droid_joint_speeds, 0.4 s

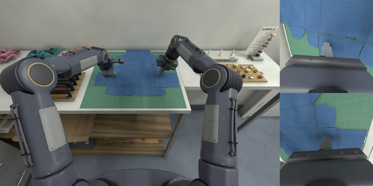R joints -2 59 10 41 -11 75 9, 678 -124 836, 10 31 -95, 0 -95 -31, 0. L joints -2 45 7 71 -28 41 -73, 680 158 837, 46 -13 -88, -89 0 -46, 0. Torso joints 368. Base. Head 0 49. Camera 50 0 1379, 66 0 -75, 0 -100 0

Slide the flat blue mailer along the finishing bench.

[0.04, -0.29, 0.00, 0.55, 0.01, -0.26, 0.04, 1.00, -0.05, -0.20, -0.05, 0.38, -0.04, -0.16, 0.13, 1.00, -0.001, 0.000, 0.000, 0.000, 0.00, 0.00]
